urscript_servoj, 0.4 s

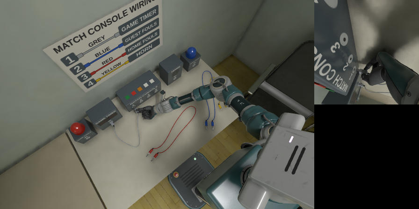R joints 59 22 -106 70 32 -5 -140, 606 87 41, 58 81 -3, -3 -1 -100, 3, tips 16 33 124, 16 57 126, 7 45 65, -10 42 57, -22 41 52. Torso joints 771. Base. Camera 213 169 1042, 33 -19 -92, -60 -80 -4
servoj([1.0244, 0.3831, -1.8523, 1.2239, 0.5526, -0.0952, -2.4461])
rq_move(248)
set_thumb([0.016, 0.033, 0.124])
set_index([0.016, 0.057, 0.126])
set_middle([0.007, 0.045, 0.065])
set_ring([-0.010, 0.042, 0.057])
set_little([-0.022, 0.041, 0.052])
set_torso([0.771])
set_base([0.000, 0.000, 0.0000])

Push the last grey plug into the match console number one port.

servoj([1.0345, 0.3717, -1.8697, 1.1979, 0.5635, -0.0705, -2.4394])
rq_move(255)
set_thumb([0.017, 0.039, 0.123])
set_index([0.017, 0.052, 0.124])
set_middle([0.007, 0.045, 0.064])
set_little([-0.022, 0.042, 0.052])
